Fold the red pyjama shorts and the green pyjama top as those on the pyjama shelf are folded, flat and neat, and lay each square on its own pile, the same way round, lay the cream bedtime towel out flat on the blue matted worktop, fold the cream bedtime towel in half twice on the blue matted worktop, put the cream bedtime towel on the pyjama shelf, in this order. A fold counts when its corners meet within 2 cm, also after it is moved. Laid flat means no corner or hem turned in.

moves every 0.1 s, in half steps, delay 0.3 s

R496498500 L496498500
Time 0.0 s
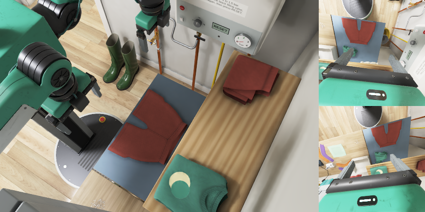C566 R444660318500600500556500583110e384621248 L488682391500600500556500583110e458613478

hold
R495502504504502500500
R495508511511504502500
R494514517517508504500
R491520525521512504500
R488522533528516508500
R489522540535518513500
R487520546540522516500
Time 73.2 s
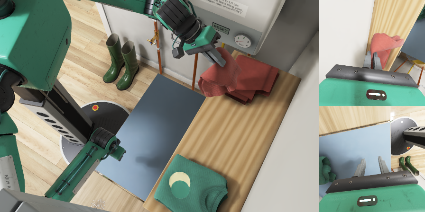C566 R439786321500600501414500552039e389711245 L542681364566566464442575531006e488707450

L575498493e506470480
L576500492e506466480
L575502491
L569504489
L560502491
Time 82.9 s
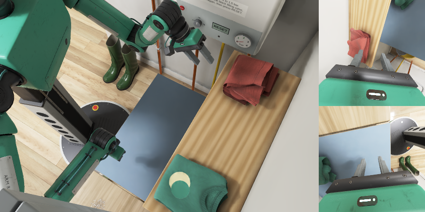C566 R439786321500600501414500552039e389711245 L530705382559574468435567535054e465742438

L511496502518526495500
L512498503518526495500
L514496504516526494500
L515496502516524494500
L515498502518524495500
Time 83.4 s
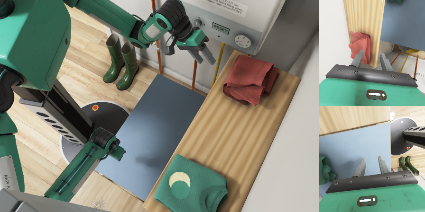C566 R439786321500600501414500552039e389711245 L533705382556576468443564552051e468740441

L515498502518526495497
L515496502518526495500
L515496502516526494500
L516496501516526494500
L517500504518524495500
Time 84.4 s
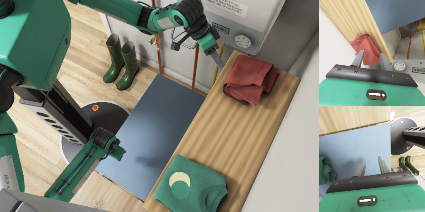C566 R439786321500600501414500552039e389710245 L542704381550581469483545588048e478729450

L518498502518526495500
L521498501515524491500
L523502501512522489497
L527504503513522487497
L528506501513522487500
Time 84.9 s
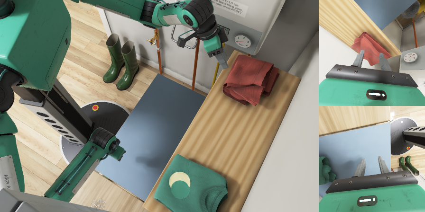C566 R439786321500600501414500552039e389710245 L548704380547583471507530595045e482722453

L531508500513522487500
L529510499512522489500
L526510500512522489500
L522510500513522487500
L515512502513522487500
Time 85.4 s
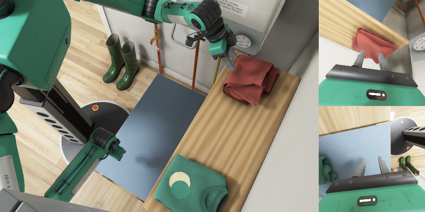C566 R439786321500600501414500552039e389710245 L556706380551581471529515594042e484718455

L508514503512520489500
L502516504507512493500
L500518504
L495522504
L492524505
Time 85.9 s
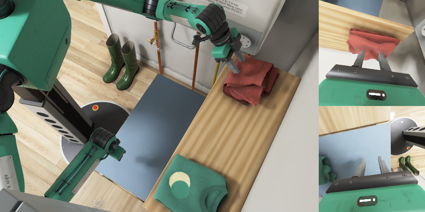C566 R439786321500600501414500552039e389710245 L561710379554579471547500588042e484717458

L491528506500500500497
L490526508
L491516506
hold
hold
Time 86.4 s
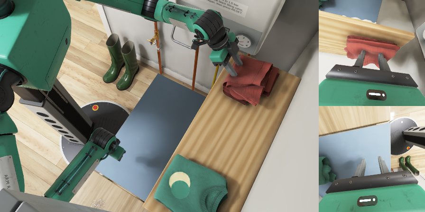C566 R439786321500600501414500552039e389710245 L560717380554579471548500588039e482721460

L498504503
L498504503499500502503
hold
hold
L498504503502500501497
hold
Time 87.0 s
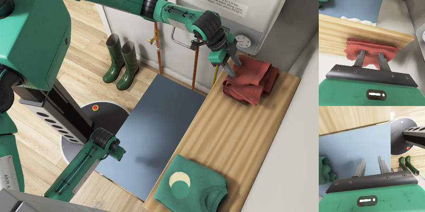C566 R439786321500600501414500552039e389710245 L559718380555578470548500588042e482722461

hold
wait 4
L499486502499500502506
L499470502499500502511
L502462501
L504462500500500500504
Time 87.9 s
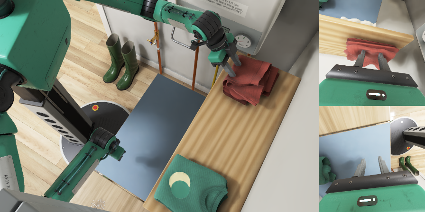C566 R439785321500600501414500552039e389710245 L559718380555578471548499588039e482722461

L506468499
L508476498500500500512
L525482494
L544488490500500500511
L567490481
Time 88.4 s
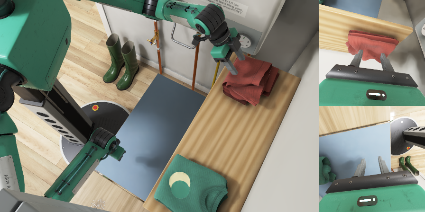C566 R439785321500600501414500552039e389710245 L561710380554579470548500588054e484717459

L576492477
L550494485
L517496496
hold
hold
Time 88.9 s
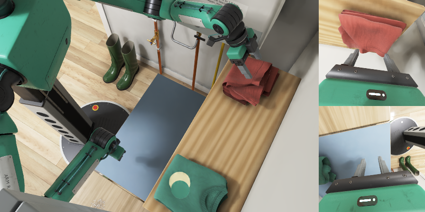C566 R439785321500600501414500552039e389710245 L574707375553579470548500588077e487708451

hold
hold
L504508500500500500494
L509514501500500500488
L511516502
